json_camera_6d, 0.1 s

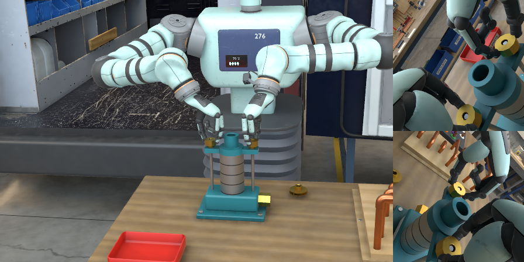R 34 18 1432, 4 94 33, 85 14 -51, 11, tips 15 23 104, 13 57 105, 5 37 56. L 137 20 1411, 5 94 33, 53 -30 79, 11, tips 13 -23 104, 14 -57 105, 6 -36 54. Base. Camera 673, -4 -95 -32
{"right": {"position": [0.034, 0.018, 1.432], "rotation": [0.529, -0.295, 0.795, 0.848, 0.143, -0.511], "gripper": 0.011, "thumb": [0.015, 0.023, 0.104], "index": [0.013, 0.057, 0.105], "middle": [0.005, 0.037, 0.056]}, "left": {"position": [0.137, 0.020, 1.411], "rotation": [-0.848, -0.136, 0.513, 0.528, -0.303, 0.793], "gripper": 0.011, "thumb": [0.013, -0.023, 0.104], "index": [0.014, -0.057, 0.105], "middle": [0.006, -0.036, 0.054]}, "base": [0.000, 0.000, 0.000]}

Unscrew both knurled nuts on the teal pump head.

{"right": {"position": [0.035, 0.018, 1.431], "rotation": [0.087, -0.329, 0.940, 0.995, -0.013, -0.096], "gripper": 0.000, "thumb": [0.014, 0.037, 0.100], "index": [0.014, 0.041, 0.100], "middle": [0.005, 0.037, 0.055]}, "left": {"position": [0.137, 0.020, 1.411], "rotation": [-0.995, 0.013, 0.095, 0.086, -0.334, 0.939], "gripper": 0.000, "thumb": [0.014, -0.036, 0.100], "index": [0.015, -0.042, 0.101], "middle": [0.006, -0.037, 0.053]}, "base": [0.000, 0.000, 0.000]}
